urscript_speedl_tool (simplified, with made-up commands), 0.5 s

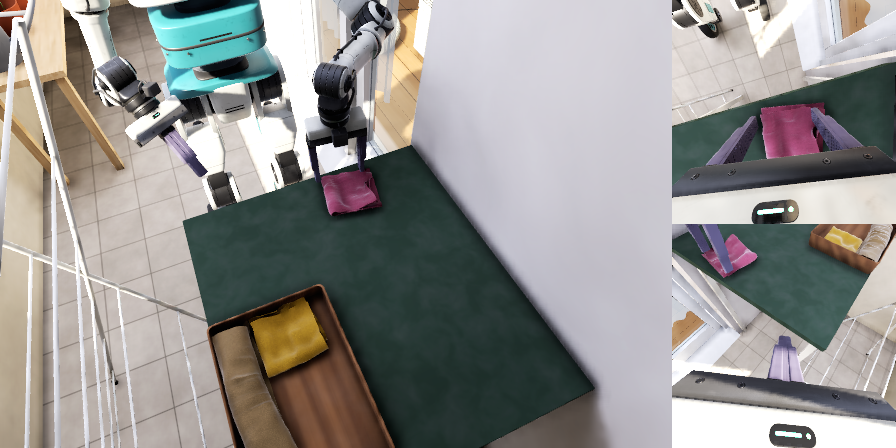R -345 713 662, 52 77 -37, -62 5 -79, 0. L -16 748 686, 3 100 0, 97 -3 26, 100. Base. Camera 784, -3 82 57, 100 3 0

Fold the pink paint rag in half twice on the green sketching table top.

right: speedl(in_tool([0.000, 0.000, 0.000, 0.00, 0.00, 0.00]), a=5)
right: rq_move(255)
left: speedl(in_tool([-0.013, 0.072, -0.021, 0.06, -0.03, -0.05]), a=5)
left: rq_move(135)
set_base([0.000, 0.000, 0.000])
